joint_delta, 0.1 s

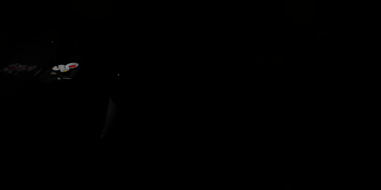R joints 89 44 -112 94 -149 47 144, 711 -283 804, 77 -2 -64, -30 87 -38, 126, tips 0 -76 145, 23 74 146, 0 74 146, -23 74 147. L joints 112 139 -18 60 -152 74 -108, -386 926 1196, -28 85 -45, 95 31 0, 22, tips 0 20 145, 23 -19 147, 0 -19 147, -23 -19 147. Torso joints 633. Base. Camera 932 125 1910, -73 2 -68, 0 100 3

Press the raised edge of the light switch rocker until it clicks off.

R500502500500500498500500t500500500i500500500m500500500r500500500 L526526482572514547514532t500519500i500477501m500482500r500482500
